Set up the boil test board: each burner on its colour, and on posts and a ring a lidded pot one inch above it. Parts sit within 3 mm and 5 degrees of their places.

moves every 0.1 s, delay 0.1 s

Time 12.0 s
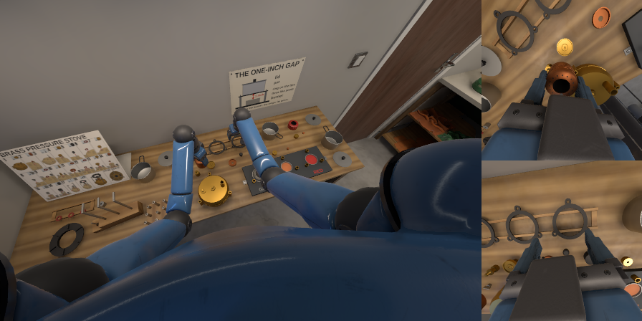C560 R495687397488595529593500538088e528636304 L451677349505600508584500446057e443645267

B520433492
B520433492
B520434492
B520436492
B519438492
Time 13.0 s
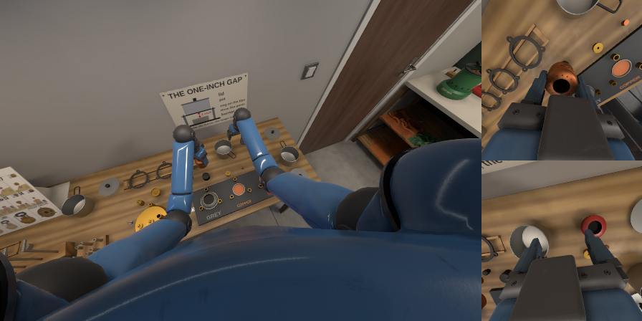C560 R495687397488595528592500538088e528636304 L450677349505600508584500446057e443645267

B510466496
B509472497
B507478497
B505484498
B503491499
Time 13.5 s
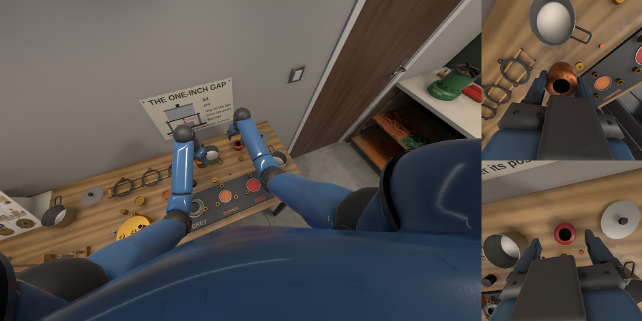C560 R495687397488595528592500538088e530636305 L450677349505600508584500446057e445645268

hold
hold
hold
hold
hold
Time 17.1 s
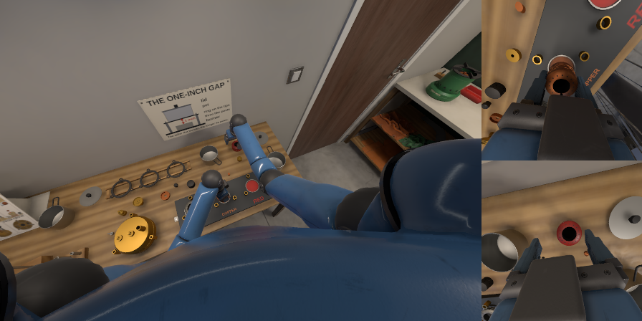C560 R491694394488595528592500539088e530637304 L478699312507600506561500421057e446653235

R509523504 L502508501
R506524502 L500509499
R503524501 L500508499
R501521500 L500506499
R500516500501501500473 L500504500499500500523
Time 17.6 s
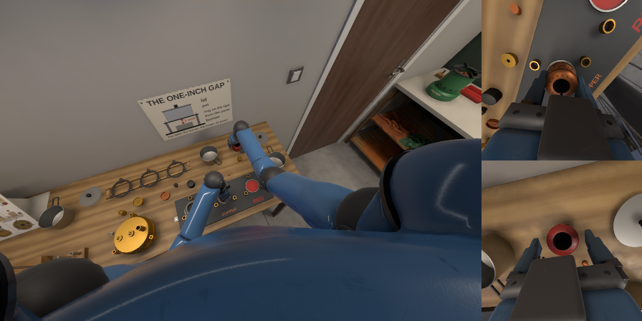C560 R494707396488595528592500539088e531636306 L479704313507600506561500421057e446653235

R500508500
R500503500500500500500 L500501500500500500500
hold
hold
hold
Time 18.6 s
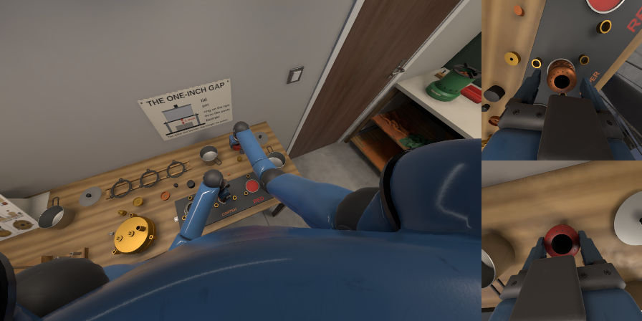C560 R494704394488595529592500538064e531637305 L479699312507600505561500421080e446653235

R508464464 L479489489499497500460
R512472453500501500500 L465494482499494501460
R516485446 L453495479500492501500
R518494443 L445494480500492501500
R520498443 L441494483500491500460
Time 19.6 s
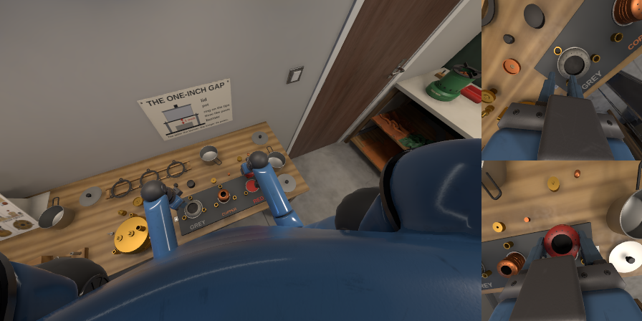C560 R512692341489595529593500537064e551653256 L428690299508599509581499441028e450651220

R510519470500500500500 L439490503503489499500
R506513482 L439489504503489499500
R502507492 L439489503504490499500
L439490499504490499500
R500500500 L439491494504491499500
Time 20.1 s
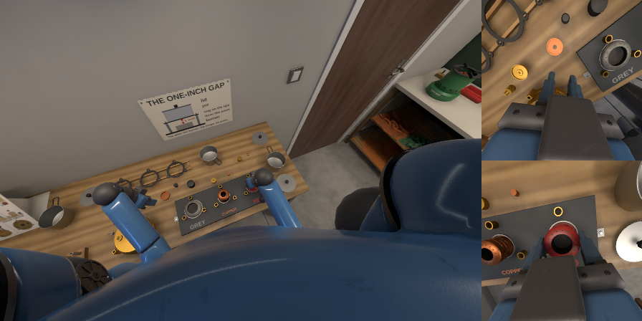C560 R516699329489595529593500538064e559651241 L395684300509598518591499458028e445653235

L439491489504491499500
L441492482503492499500
L443493477503492500500
L446495471503493500500
L450497467502494500500
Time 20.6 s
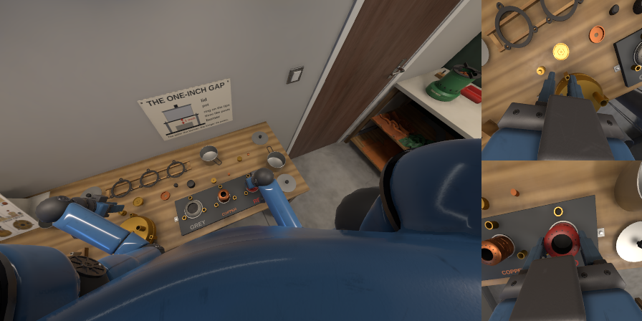C560 R516699329488595529593500538064e559651241 L363680291508596526596499473028e428650243

L453498462501495500500
L456499457501496501500
L459500454501497501500
L462501452500497501500
L464502450498497501500
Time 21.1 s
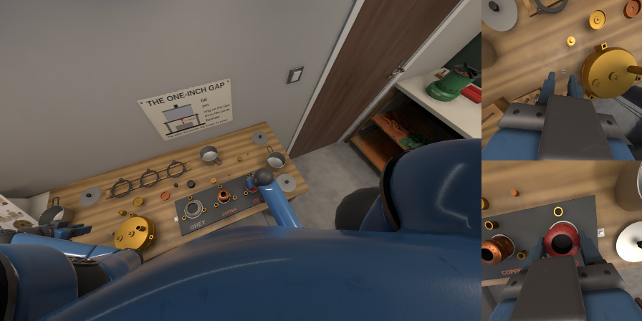C560 R516699329488595528593500538064e559651241 L339679267506595530598500481028e413646240

L467504449497497501500
L474507450495497501500
L482508453494497501500
L492508465494498501500
L498506477494499501500
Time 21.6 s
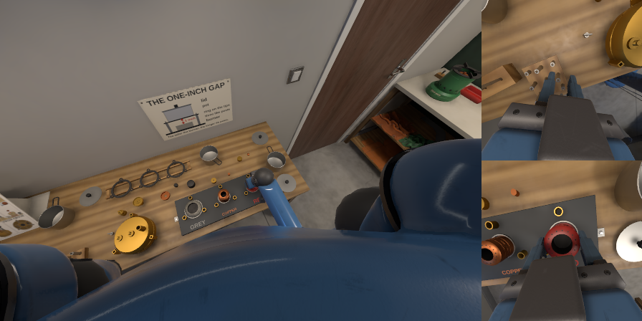C560 R516699329489595529593500538064e559651241 L325683241504597523599500486028e402641232

L501504489
hold
hold
hold
hold
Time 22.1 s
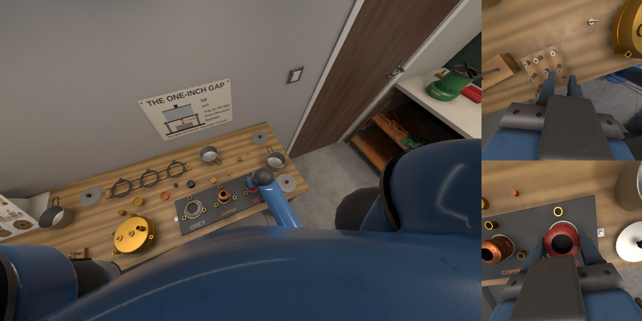C560 R516699329489595529593500538064e559651241 L325684237503598519599500487028e401641231

hold
hold
L500500501
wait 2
L500499500
hold
R500502500
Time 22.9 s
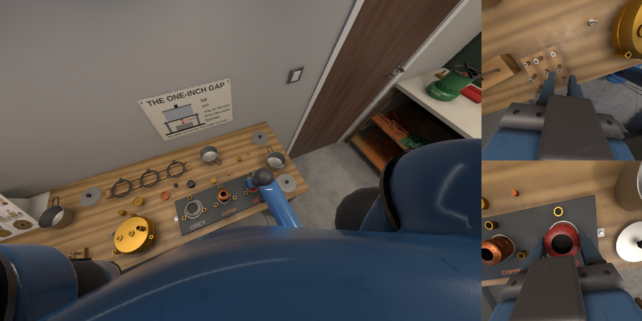C560 R516699329489595529593500538064e559651241 L325684237503598519599500487028e402641231

R500507500
R500510501 L499504501
R500510501 L498512503
R500509500 L498520504
R500509500 L499526503
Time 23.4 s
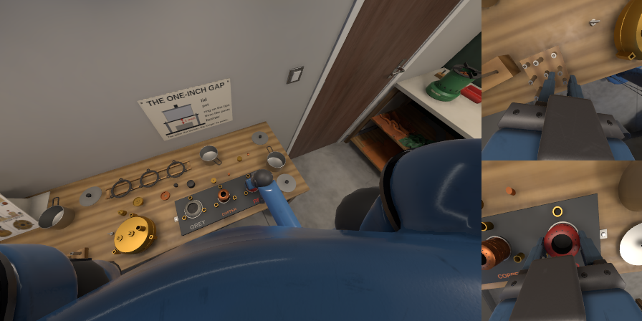C560 R516704329489595529593500538064e559651241 L324688238503598519599500486028e401641231

R500508500 L499526501
R500505500 L500522500
R500503500500500501524 L500514500500500501473
L500506500
R501501500500500500500
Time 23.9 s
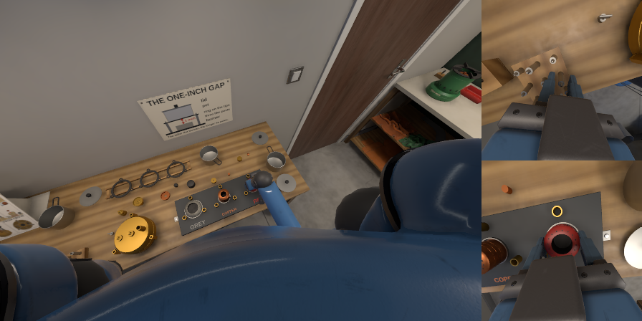C560 R516707329488595529593500538064e559651241 L324699238503598519599500486028e402642232

hold
hold
hold
hold
hold
R500495499 L500494499
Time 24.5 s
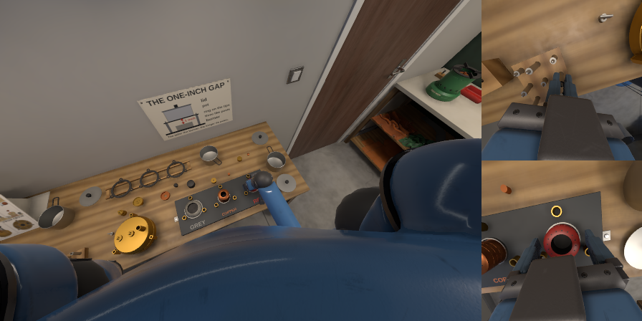C560 R516707329488595529593500538088e559651241 L324699238502598519599500486011e402642231

R500486500 L500485499
R503481501500501500500 L503474506500499500500
R507481503500502500500 L508465517501499500500
R516484508499505499460 L516464530502498499500
R529485514498510499460 L524470542502496499500
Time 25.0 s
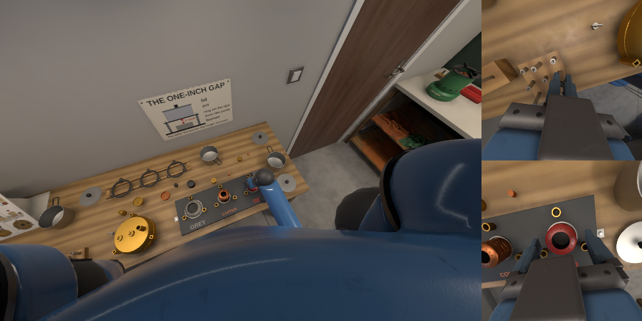C560 R518700330488595529593500536088e559651241 L325689242502598520599501488011e404642233

R540484520497514499460 L529479549502495499500
R547484524496518499500 L532487553502494499500
R550483525495520499500 L533493554502494500500
R551481525496520499460 L534498554502494500500
R551479524497517499466 L535500553502494499500
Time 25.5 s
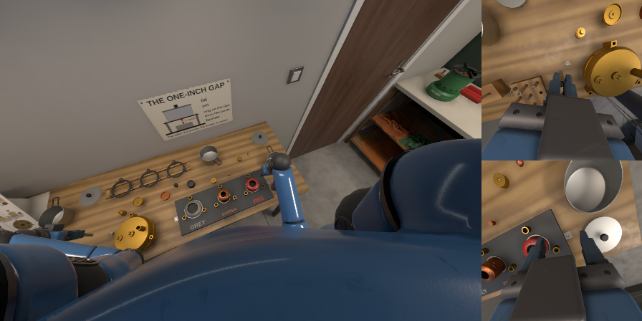C560 R539691340497597525600501509061e552652249 L341678268500597522600501497011e415647240

R550478523498513499500 L536501551502494499500
R547479522499511499500 L538502549502495500500
R543482520498510500500 L543502546502496500500
R535486516497508500500 L547500542502497500500
R525490510497506500500 L550500537
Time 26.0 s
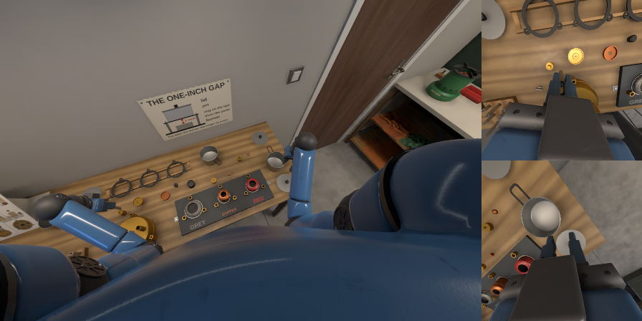C560 R565680353503598520599501484027e552652267 L362679295498597525600500508011e428650244

R514494505498504500500 L553500533
L556499528501501499500
R500499500 L558498523501502499500
L559498518501504499500
R500500500 L561498514501505500500
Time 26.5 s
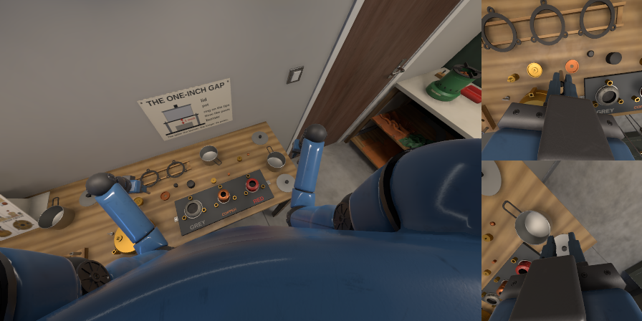C560 R572677356504598517598500478027e554651274 L391678313498597526600500508011e440652241

L562497511500506500500
L563498509500506499500
L563499508500506499500
L563502508499506499500
L562504508499506499500
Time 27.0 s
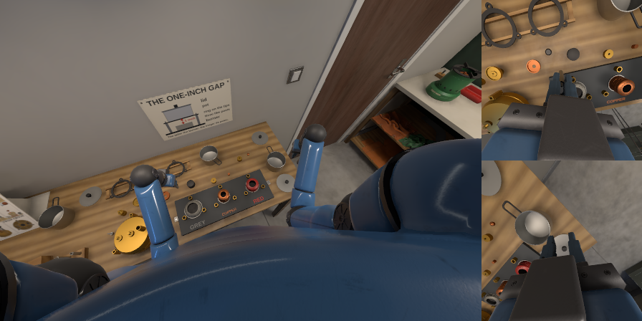C560 R572677356504598517598500478027e554651274 L426677319500596526600501498011e446653233

L562508508498506499500
L561511509498505500500
L558515510498504500500
L553519509497503499500
L542519508497502499500
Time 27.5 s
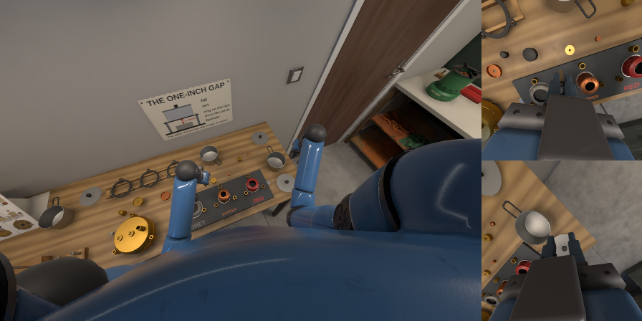C560 R572677356504598517598500478027e554651274 L459682324502597523599501489011e446653236

L529516506498501500500
L516510504
L505504501499500500500
hold
hold
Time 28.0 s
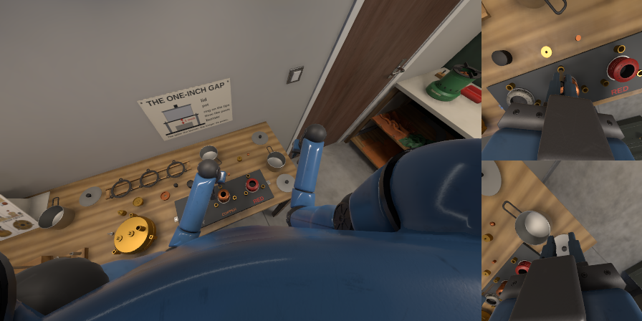C560 R572677356504598517598500478027e554651274 L473689326502598519599500487011e448652241

hold
L501503501
L501507501501500500500
L501509501
L500510500
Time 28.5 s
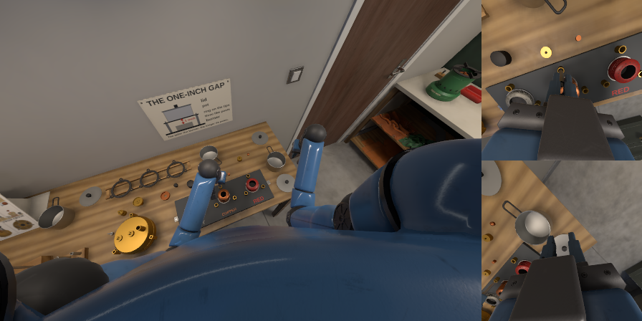C560 R572677356504598517598500478027e554651274 L473690326502598519599500487011e448652241

L500511499
L500511499
L500509500
L500505500500500500516
hold
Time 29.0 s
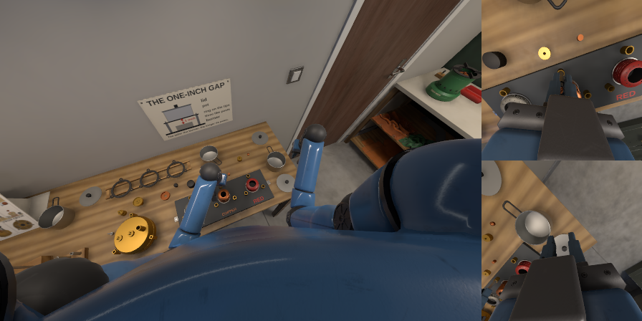C560 R572677356504598517598500478027e554651274 L473696327502598520599500487011e448652240

L500500499
hold
hold
hold
L500498500
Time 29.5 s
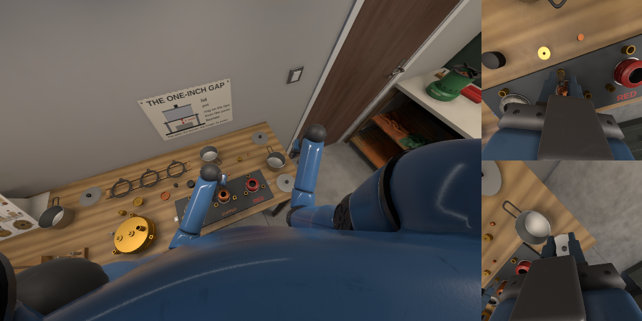C560 R572677356504598517598500478027e554651274 L473697326502598520599500487027e447652240

L500490500
L499481500
L495478499
L488481498499500500500
L472486495
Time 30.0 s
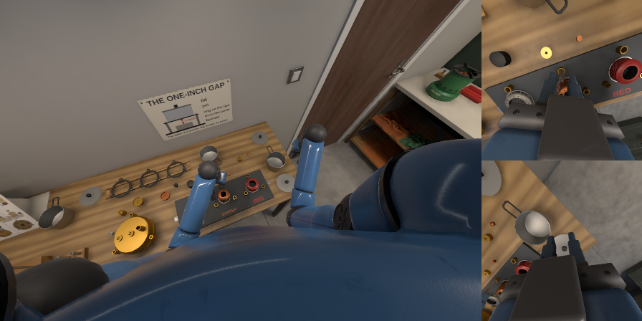C560 R572677356504598517598500478027e554651274 L472690326502598520599500487027e448652241

L455491492
L445494488
L439494486
L437495485501500500500
L438497485
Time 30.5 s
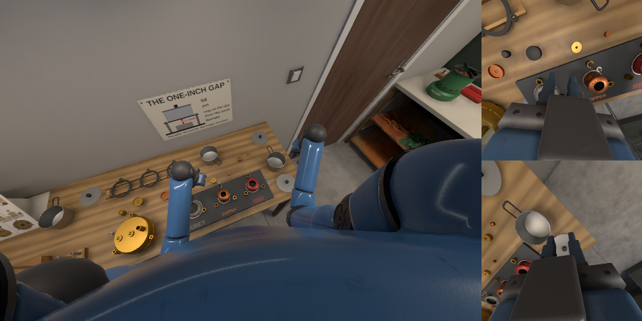C560 R572677356504598517598500478027e555651274 L448684321503598519599500487027e446653234

L438498485501500501500
L438499485502500501500
L438500483
L437500482501499501500
L438500481
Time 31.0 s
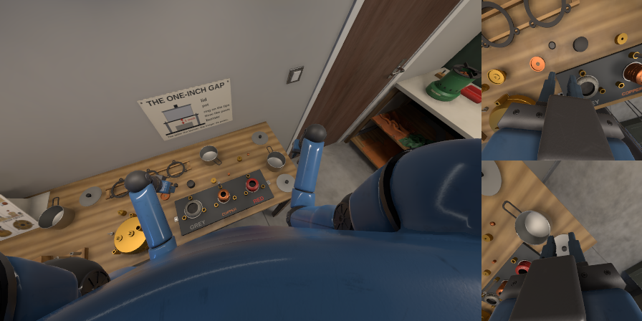C560 R572677356504598517598500478027e554651274 L413683313503597522599499487027e446653232

L438500479
L439501476500500501500
L441501474
L442501471
L443501469
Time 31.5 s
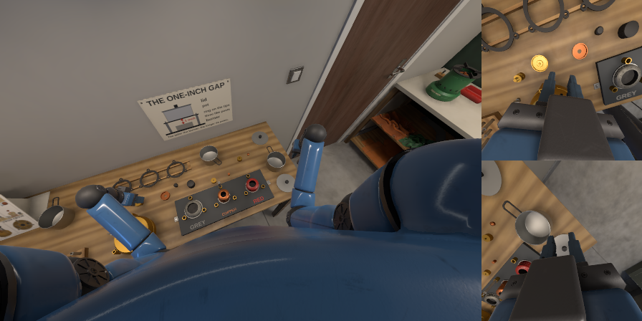C560 R572677356504598517598500478027e554651274 L380684300503597523599500487027e438652240

L444502466498500501500
L446503464497500501500
L448503461497500501500
L449503459497500501500
L450503457497500501500
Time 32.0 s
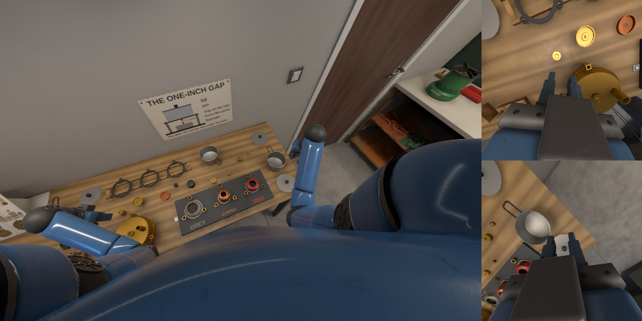C560 R572677356504598517598500478027e555651274 L351685281503598521599500487027e421649242

L451503457497500501500
L451504456
L452504457
L456504459
L460504462500500500500
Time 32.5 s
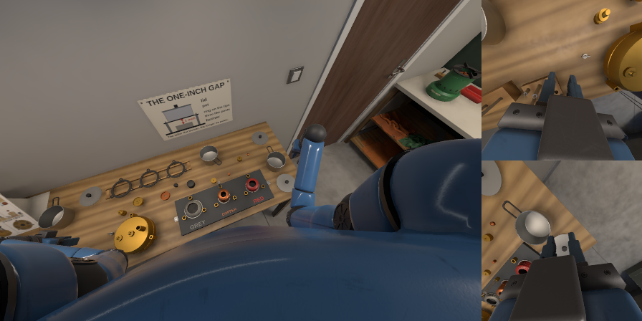C560 R572677356504598517598500478027e554651274 L324687257503598518599500487027e401641238

L470503471501500500500
L481502481
L491501492
hold
hold
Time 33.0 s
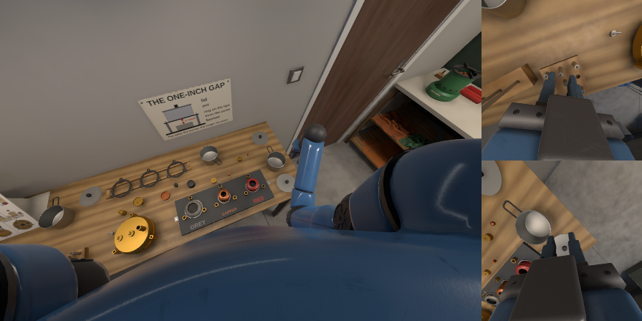C560 R572677356504598517598500478027e555651274 L310689243503598519599499487027e389632233

L500500500
L500502500
L500510500
L500520501
L500524501
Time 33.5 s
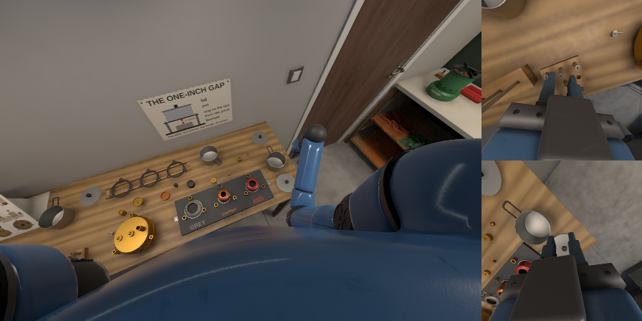C560 R572677356504598517598500478027e554651274 L310691243503598519599500487027e388632233

L500521501500500500473
L500512500
hold
L500499500500500501500
hold
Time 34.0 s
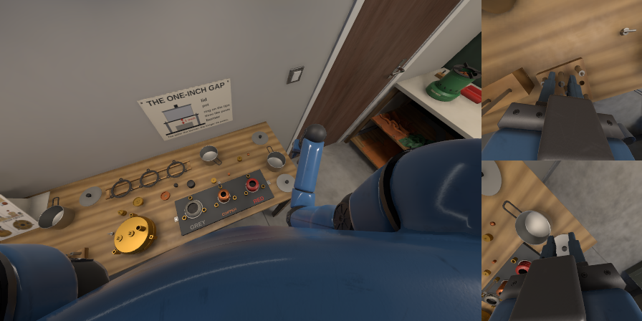C560 R572677356504598517598500478027e555651274 L310699244503598519599500487021e388632233

hold
L500498500
L500490500
L501480501
L505469511501499500500
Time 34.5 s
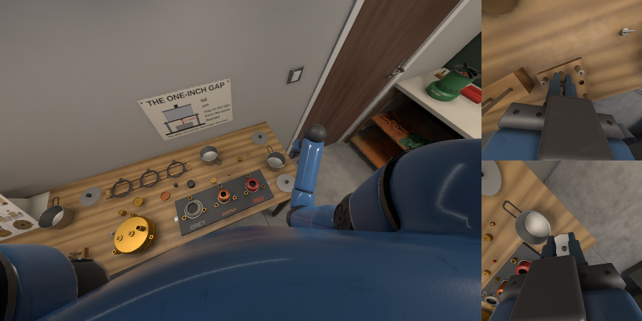C560 R572677356504598517598500478027e555651274 L310697244502598519599500487011e389632233

L512463522502499499500
L523466533502497499500
L533473541502496499500
L540481545502495499500
L542486546503495499500
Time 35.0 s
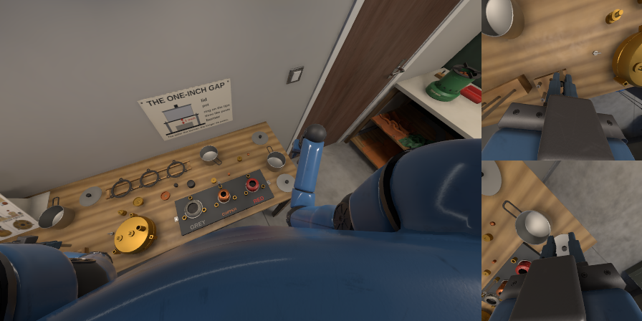C560 R572677356504598517598500478027e555651274 L319680258501598521600500491011e397638238

L544491546503495499500
L545495545503494500500
L546498544503494500500
L546499544503495499500
L547500542503496499500
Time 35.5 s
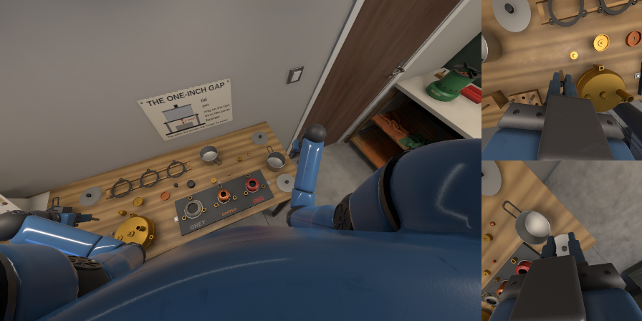C560 R572677356504598517598500478027e555651274 L344676282499597526600501502011e416647244

L549500540502496500500
L552500537502497500500
L554499533502498499500
L556499529
L558499526
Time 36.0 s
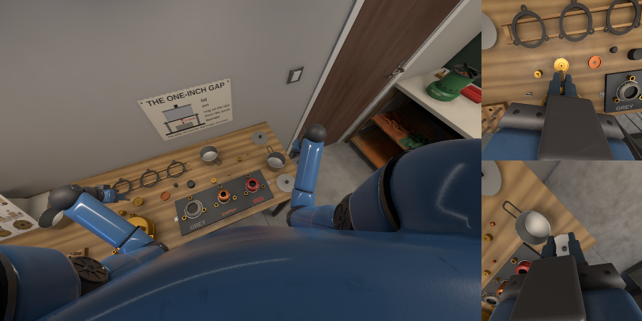C560 R572677356504598517598500478027e554651274 L371675304497596529600501509011e432651243

L559499522501502500500
L560499518501503500500
L562498513500505499500
L563498510500506499500
L563498506500506499500
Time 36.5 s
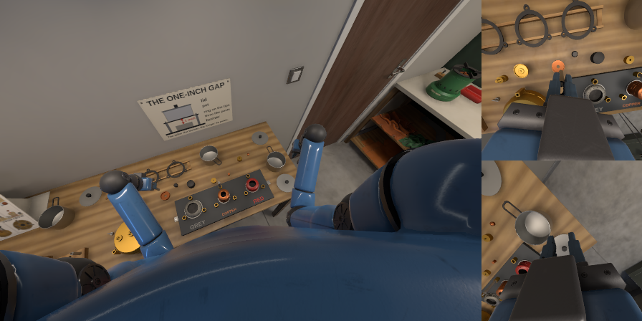C560 R572677356504598517598500478027e554651274 L404674315498596529600501504011e444653236

L564498502499507499500
L564497499498509499500
L564497497498510499500
L564499495498510500500
L564500493498510500500
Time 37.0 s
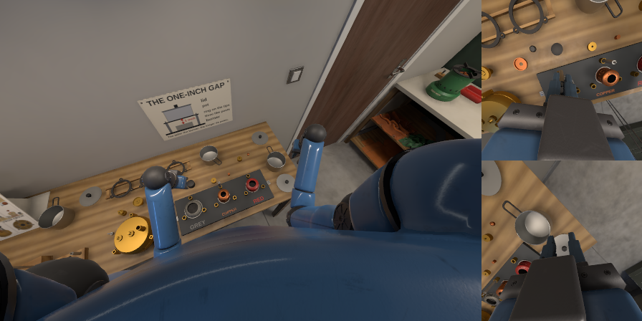C560 R572677356504598517598500478027e554651274 L439673316502596527600500490011e446652229

L564502493498510499500
L563504494498510499500
L563508494497510500500
L561513494497510500500
L553522496497509500500
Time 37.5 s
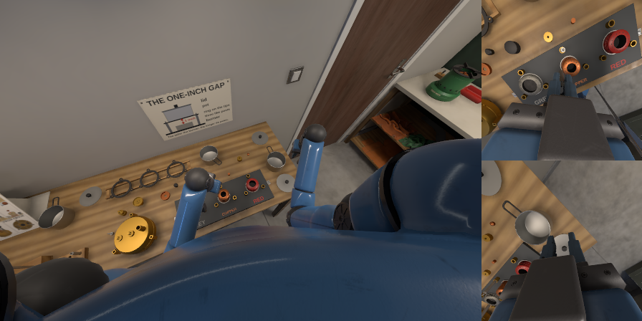C560 R572677356504598517598500478027e554651274 L474675312506597522596501472011e445653232

L543529498498508500500
L526528499498505500500
L511522500
L503512500
L500504500
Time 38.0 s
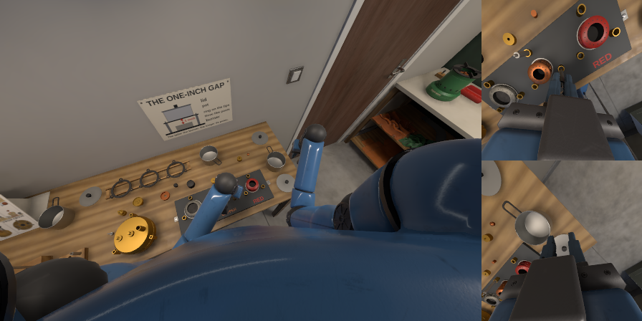C560 R572677356504598517598500478027e554651274 L493688311507598518592500462011e447653236

hold
hold
L501503501
L501507501
L500509501
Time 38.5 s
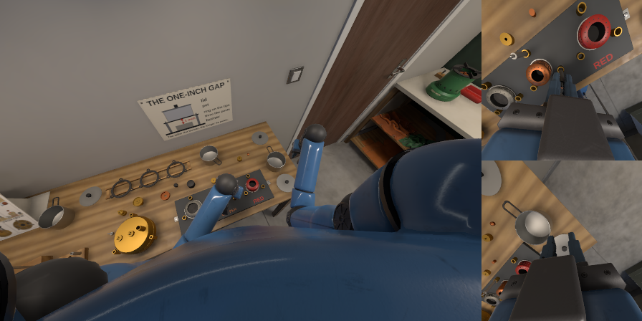C560 R572677356504598517598500478027e554651274 L493689311508598518592500462011e447653236

L499510500
L499511500
L500511499
L500508499
L500505500500500501516
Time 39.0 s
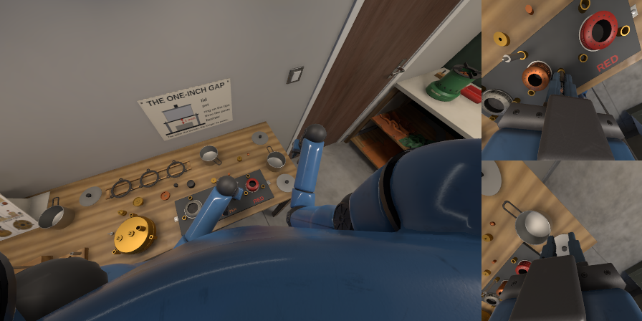C560 R572677356504598517598500478027e554651274 L493695311508598518592500462011e446653235

hold
L500500500500500500500
hold
hold
hold
